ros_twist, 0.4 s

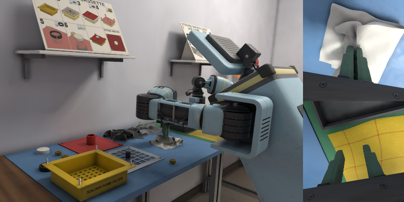R 544 -285 103, -1 -1 -100, 0 -100 1, 34. L 535 18 40, 0 6 -100, 1 -100 -6, 3. Base. Camera -237 998 410, 66 -74 -15, -74 -67 4

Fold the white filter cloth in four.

right_twist: {linear: {x: 0.000, y: 0.000, z: 0.000}, angular: {x: 0.00, y: 0.00, z: 0.00}}
right_gripper: {position: 0.034}
left_twist: {linear: {x: 0.000, y: -0.020, z: -0.032}, angular: {x: -0.10, y: 0.00, z: 0.00}}
left_gripper: {position: 0.000}
cmd_vel: {linear: {x: 0.000, y: 0.000}, angular: {z: 0.000}}
